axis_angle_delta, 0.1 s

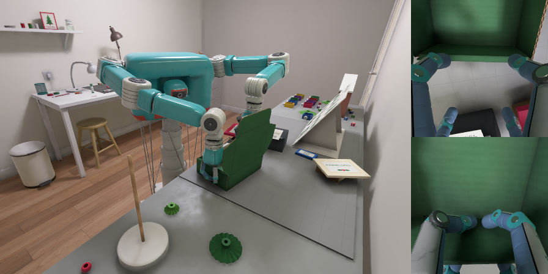R 571 -4 28, 5 4 -100, 92 -39 3, 13, tips 0 -14 119, 13 0 119, 0 13 118, -11 0 118. L 471 209 98, 1 0 -100, -42 -91 0, 92, tips 0 53 123, 53 0 123, 0 -53 123, -53 0 123. Base. Camera 1085 -283 464, -82 38 -43, 42 91 2

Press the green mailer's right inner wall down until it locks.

right position: 0.1 0.0 -0.3; rotation: 0.20 0.96 -0.17 0.4; gripper: 6.7; thumb: 0.0 -3.5 0.5; index: 3.8 0.0 0.5; middle: 0.0 3.9 0.5; ring: -4.1 0.0 0.6
left position: 0.2 0.0 -0.1; rotation: 0.15 0.99 -0.05 0.1; gripper: 9.2; thumb: 0.0 0.0 0.0; index: 0.0 0.0 0.0; middle: 0.0 0.0 0.0; ring: 0.0 0.0 0.0
base: 0.0 0.0 0.0
